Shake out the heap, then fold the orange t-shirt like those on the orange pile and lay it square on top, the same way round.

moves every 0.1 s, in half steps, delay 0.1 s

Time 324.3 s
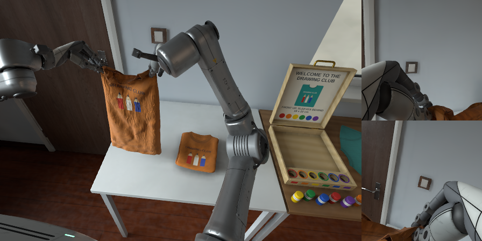C544 R479586400463587532509469595000t517541635i525554636m508554637r489551632e554613344 L436586404572568515492530405000t517460636i525446636m503450635r488450631e325586325

R501500522t504533485 L503500523t505464483
R504500537t504533485 L502500536t505464484e517498522
R506500550t504533485 L501500549t505464484e522498527
R505500559t504533485 L501500558t505464483
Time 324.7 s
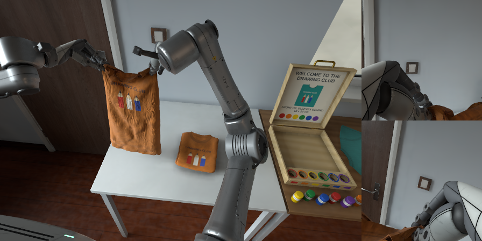C544 R479587405463587531509470595000t517541635i525554636m508554637r489551632e553613344 L436587409572568515492530405000t517460636i525446636m503450635r488450631e327586327

R505502563t504533485 L501502566t505464483
R504502565500500500500t504533485e473504510 L500504567t505464483
R504504568t504533485 L502504568t505464484
R504504568t504533485 L501506566t505464484
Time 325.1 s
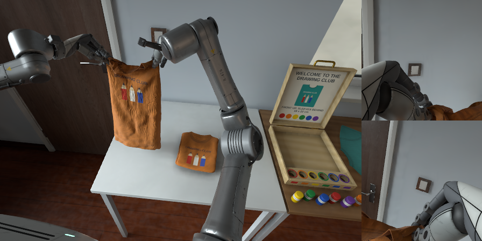C544 R480587420463588530508471595000t517541635i525554636m508554637r489551632e547612346 L436588424572568515491530405000t517460636i525446636m503450635r488450631e334587336

R504504565t504533485 L502508564t505464483e536504537
R505508563t504533485 L504510565t505464483
R506510564t504533485 L504510565t505464483
R508510565t504533485 L504516565t505464484
